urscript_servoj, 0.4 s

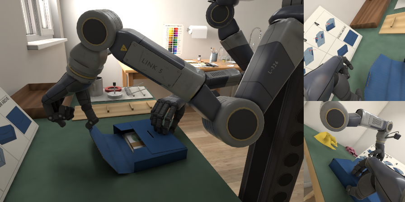R joints 28 -32 -42 110 45 -39 -74, 348 80 34, 38 43 -82, 54 62 57, 34, tips 17 21 125, 21 70 125, 4 71 125, -13 65 122, -28 67 109. L joints 14 43 -21 80 25 -89 -14, 588 155 104, -8 4 -100, -89 44 9, 39, tips 15 -10 114, 15 -84 116, 6 -44 74, -10 -40 66, -21 -39 59. Torso joints 568. Base. Camera 476 591 317, -15 -93 -33, -99 15 2
servoj([0.4876, -0.5570, -0.7410, 1.9285, 0.7871, -0.6865, -1.2849]) # right
rq_move(164) # right
set_thumb([0.017, 0.021, 0.125]) # right
set_index([0.021, 0.070, 0.125]) # right
set_middle([0.004, 0.071, 0.125]) # right
set_ring([-0.013, 0.065, 0.122]) # right
set_little([-0.028, 0.067, 0.109]) # right
servoj([0.2407, 0.7455, -0.3720, 1.3993, 0.4332, -1.5509, -0.2374]) # left
rq_move(151) # left
set_thumb([0.015, -0.010, 0.114]) # left
set_index([0.015, -0.084, 0.116]) # left
set_middle([0.006, -0.044, 0.074]) # left
set_ring([-0.010, -0.040, 0.066]) # left
set_little([-0.021, -0.039, 0.059]) # left
set_torso([0.568])
set_base([0.000, 0.000, 0.0000])

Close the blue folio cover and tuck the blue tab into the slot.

servoj([0.4880, -0.5552, -0.7413, 1.9259, 0.7882, -0.6866, -1.2851]) # right
rq_move(168) # right
set_thumb([0.015, 0.023, 0.125]) # right
set_index([0.021, 0.069, 0.125]) # right
set_middle([0.004, 0.070, 0.125]) # right
servoj([0.2190, 0.7654, -0.3742, 1.2533, 0.4357, -1.4434, -0.2868]) # left
rq_move(120) # left
set_thumb([0.017, -0.002, 0.124]) # left
set_index([0.015, -0.092, 0.125]) # left
